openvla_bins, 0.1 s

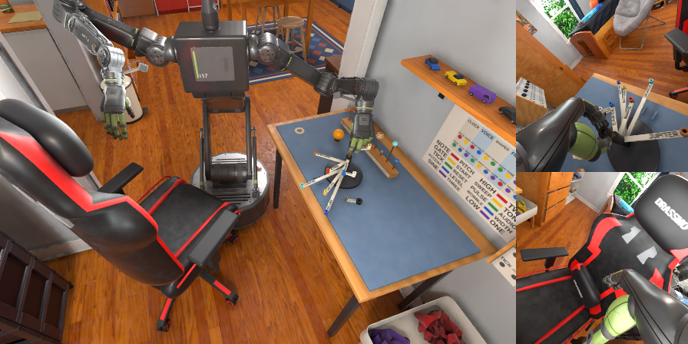R -458 -165 984, 1 67 74, 4 74 -67, 96, tips 15 -12 123, 21 106 124, 4 106 125, -13 107 122, -28 104 102. L 364 -97 1082, -2 68 74, 9 -73 67, 16, tips 15 -31 124, 23 -62 125, 6 -63 125, -10 -42 56, -22 -41 51. Base. Camera 1604, -1 -67 -74

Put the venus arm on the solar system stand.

128 128 128 128 128 128 255 128 128 128 128 128 128 128 128 128 128 128 128 128 128 128 128 131 131 128 128 128 3 128 128 128 128 128 128 128 128 128 128 128 128 128 128 128 128 128 128
